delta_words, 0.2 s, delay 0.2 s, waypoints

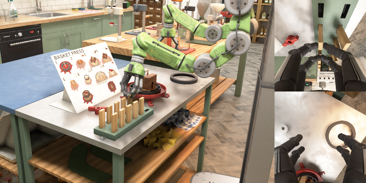R 202 437 1920, 1 98 19, 99 1 -10, 89, tips 19 -52 147, 18 53 147, -18 53 147, -18 -52 147. L -29 515 1319, -24 89 -38, 85 0 -53, 7, tips 18 12 146, 18 -12 146, -18 -5 146, -18 7 146. Base. Camera 630, 1 36 93, 100 -2 0

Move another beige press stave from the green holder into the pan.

R right 0t500500501i500500500m500500500r500500500 L right 0 tipaway 0 close 7t500483492i500524488m500524486r500477487 B500500500
